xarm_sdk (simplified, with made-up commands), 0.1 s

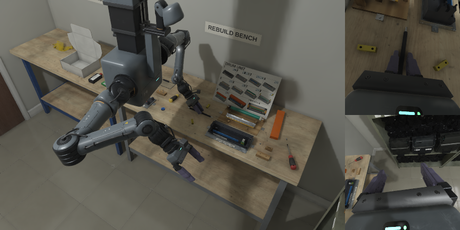R 484 -380 423, 77 0 -64, 0 -100 0, 94. L 238 399 13, 70 -11 -71, -16 -99 0, 24. Base. Camera 690 -1013 1316, -32 67 -67, 91 42 -2
right.set_servo_cartesian([483.9, -379.6, 423.1, -180.0, -50.2, 0.1])
right.set_gripper_position(850)
left.set_servo_cartesian([237.6, 398.7, 12.7, 179.9, -45.1, -9.0])
left.set_gripper_position(214)
base.move(0.0, 0.0, 0.0)

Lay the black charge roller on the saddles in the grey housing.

right.set_servo_cartesian([484.0, -379.6, 422.9, -180.0, -50.2, 0.1])
left.set_servo_cartesian([237.4, 398.6, 12.9, 179.8, -45.2, -8.9])
left.set_gripper_position(0)
